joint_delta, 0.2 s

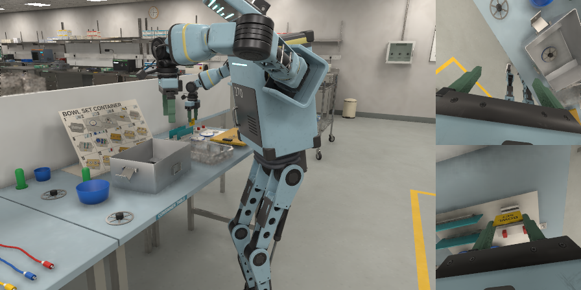R joints 100 111 -115 82 93 -64 16, 148 -739 80, 0 -1 -100, -71 -71 1, 59. L joints 128 44 -111 107 108 -83 59, 432 218 304, 0 0 -100, 0 -100 0, 110. Torso joints 507. Base. Camera 577 1258 510, -28 -92 -28, -96 29 1

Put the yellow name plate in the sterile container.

R500521563579465432560491 L497499499498500501499500 T501 B500500500
